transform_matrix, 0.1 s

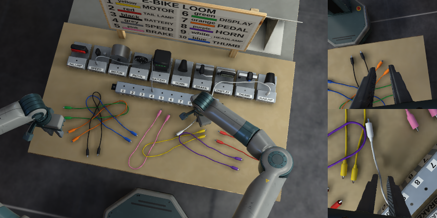R 655 -148 847, 0 0 -100, 87 49 0, 20. L 447 399 1031, -18 -1 -98, 0 100 -1, 29. Base. Camera 340 -67 2308, 22 5 -98, 19 -98 -1
right matrix: -0.486 0.874 -0.003 0.655 0.874 0.486 -0.003 -0.148 -0.001 -0.004 -1.000 0.847; gripper: 0.020
left matrix: -0.984 -0.001 -0.178 0.447 0.000 1.000 -0.008 0.399 0.178 -0.008 -0.984 1.031; gripper: 0.029
base: 0.000 0.000 0.000

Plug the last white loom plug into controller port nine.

right matrix: -0.486 0.874 -0.005 0.657 0.874 0.486 -0.004 -0.148 -0.001 -0.006 -1.000 0.862; gripper: 0.028
